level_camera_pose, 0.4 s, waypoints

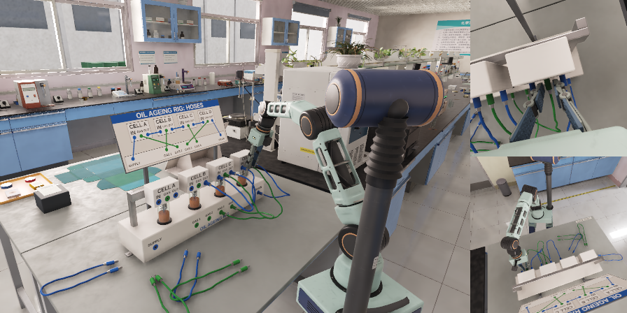R 82 504 1278, -24 95 21, 67 0 74, 24. Base. Camera 727, 1 34 94, 100 -2 0
R521626570476595521567500574024 B500500500

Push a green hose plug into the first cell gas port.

R522615567476595522567500574024
